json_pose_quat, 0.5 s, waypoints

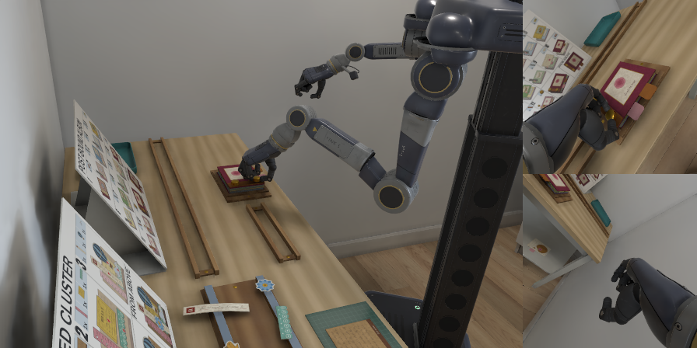R 436 -396 141, 33 -17 -93, 83 53 20, 20, tips 16 23 106, 17 72 107, 6 44 74, -10 40 66, -21 39 59. L 493 114 34, 0 0 -100, -99 -12 0, 8, tips 18 -30 107, 18 -62 108, 6 -44 64, -10 -43 57, -22 -41 52. Base. Camera 235 1258 639, 19 -88 -44, -97 -23 4
{"right": {"position": [0.436, -0.396, 0.141], "rotation": [0.190, 0.487, 0.853, 0.008], "gripper": 0.020, "thumb": [0.016, 0.023, 0.106], "index": [0.017, 0.072, 0.107], "middle": [0.006, 0.044, 0.074], "ring": [-0.010, 0.040, 0.066], "little": [-0.021, 0.039, 0.059]}, "left": {"position": [0.493, 0.114, 0.034], "rotation": [0.001, -0.748, 0.664, 0.002], "gripper": 0.008, "thumb": [0.018, -0.030, 0.107], "index": [0.018, -0.062, 0.108], "middle": [0.006, -0.044, 0.064], "ring": [-0.010, -0.043, 0.057], "little": [-0.022, -0.041, 0.052]}, "base": [0.000, 0.000, 0.000]}

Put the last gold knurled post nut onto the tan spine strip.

{"right": {"position": [0.437, -0.396, 0.141], "gripper": 0.019, "index": [0.016, 0.072, 0.107], "little": [-0.021, 0.039, 0.060]}, "left": {"position": [0.497, 0.112, 0.032], "rotation": [0.005, -0.325, 0.946, 0.002], "gripper": 0.000, "thumb": [0.018, -0.038, 0.103], "index": [0.020, -0.052, 0.103], "ring": [-0.011, -0.043, 0.056]}, "base": [0.000, 0.000, 0.001]}
